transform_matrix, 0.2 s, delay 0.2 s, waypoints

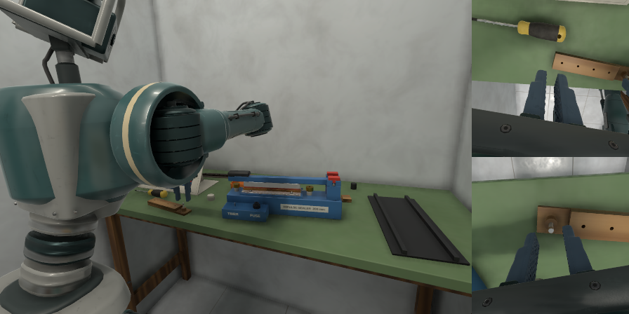R 366 36 60, 0 0 -100, -17 99 0, 30. L 426 230 185, 0 0 -100, -16 -99 0, 11. Base. Camera -276 -506 391, 87 43 -23, 43 -90 -6
right matrix: -0.986 -0.169 0.000 0.366 -0.169 0.986 0.000 0.036 0.000 0.000 -1.000 0.060; gripper: 0.030
left matrix: 0.988 -0.156 -0.001 0.426 -0.156 -0.988 0.004 0.230 -0.002 -0.004 -1.000 0.185; gripper: 0.011
base: 0.000 0.000 0.000

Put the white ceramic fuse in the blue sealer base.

right matrix: -0.987 -0.161 0.000 0.363 -0.161 0.987 0.002 0.036 -0.001 0.002 -1.000 0.048; gripper: 0.018
base: 0.001 0.000 0.000
